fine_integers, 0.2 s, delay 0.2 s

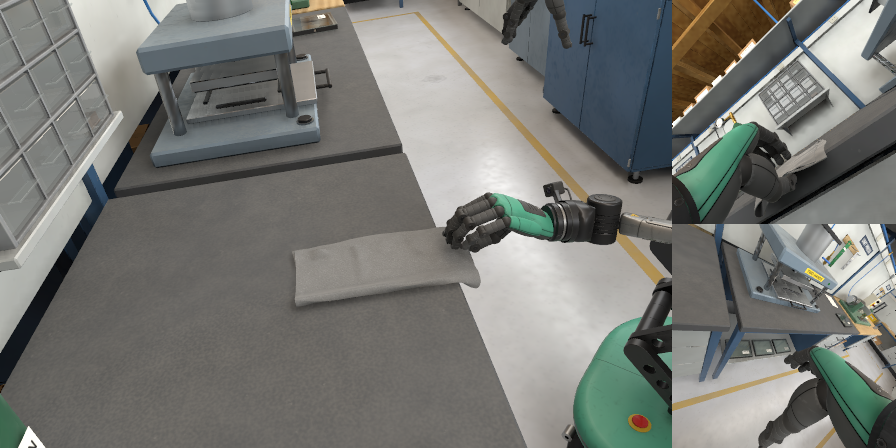R 428 48 379, 0 0 -100, 100 0 0, 96, tips 15 -12 123, 21 106 124, 4 106 125, -13 107 122, -28 104 102. L 358 464 194, 61 62 -50, -36 -35 -86, 20, tips 15 -29 124, 21 -65 125, 4 -64 125, -12 -63 122, -28 -64 110. Camera 14 1053 706, 60 -57 -56, -75 -65 -14
42788,4802,37944,-22214,-22207,0,9600,1493,-1202,12307,2112,10563,12425,394,10632,12533,-1256,10667,12163,-2816,10435,10224,35830,46396,19385,-19698,8189,-4581,2038,1502,-2876,12448,2096,-6452,12538,430,-6376,12531,-1227,-6252,12200,-2766,-6409,10954

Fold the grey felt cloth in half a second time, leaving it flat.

42779,4793,37945,-22216,-22207,-3,9600,1492,-1200,12307,2113,10562,12425,393,10631,12533,-1256,10666,12164,-2816,10434,10224,35606,46175,19110,-19697,8188,-4582,456,1503,-3687,12457,2096,-5521,12564,430,-5562,12538,-1227,-5396,12202,-2771,-5601,10955
